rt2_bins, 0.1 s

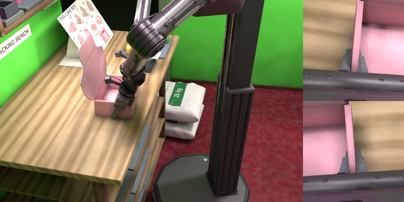R 374 -146 853, 43 -13 -89, -28 -96 1, 9. L 429 57 854, 45 -12 -89, -27 -96 0, 9. Base. Camera 434 1208 1710, -11 -81 -57, -99 15 -2

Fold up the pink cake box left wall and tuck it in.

0 122 126 128 128 128 122 251 127 125 128 128 128 122 251 128 128 128
